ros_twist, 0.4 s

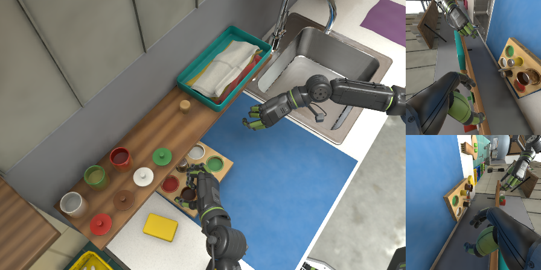R 632 -243 175, 75 3 -66, -4 100 0, 43, tips 15 18 125, 24 75 125, 6 76 125, -10 40 66, -21 39 60. L 629 94 257, 81 16 -57, -23 97 -6, 66, tips 15 -6 124, 24 -87 126, 6 -87 125, -10 -40 66, -21 -39 59. Base. Camera 427 283 1038, 29 -38 -88, -79 -61 0

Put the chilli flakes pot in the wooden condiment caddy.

right_twist: {linear: {x: 0.000, y: 0.000, z: 0.000}, angular: {x: 0.00, y: 0.00, z: 0.00}}
right_gripper: {position: 0.043}
right_thumb: {thumb_x: 0.000, thumb_y: 0.000, thumb_z: 0.000}
right_index: {index_x: 0.000, index_y: 0.000, index_z: 0.000}
right_middle: {middle_x: 0.000, middle_y: 0.000, middle_z: 0.000}
right_ring: {ring_x: 0.000, ring_y: 0.000, ring_z: 0.000}
right_little: {little_x: 0.000, little_y: 0.000, little_z: 0.000}
left_twist: {linear: {x: 0.049, y: 0.013, z: 0.100}, angular: {x: -0.03, y: 0.02, z: 0.34}}
left_gripper: {position: 0.067}
left_thumb: {thumb_x: 0.000, thumb_y: 0.000, thumb_z: 0.000}
left_index: {index_x: 0.000, index_y: 0.000, index_z: 0.000}
left_middle: {middle_x: 0.000, middle_y: 0.000, middle_z: 0.000}
left_ring: {ring_x: 0.000, ring_y: 0.000, ring_z: 0.000}
left_little: {little_x: 0.000, little_y: 0.000, little_z: 0.000}
cmd_vel: {linear: {x: 0.000, y: 0.000}, angular: {z: 0.000}}
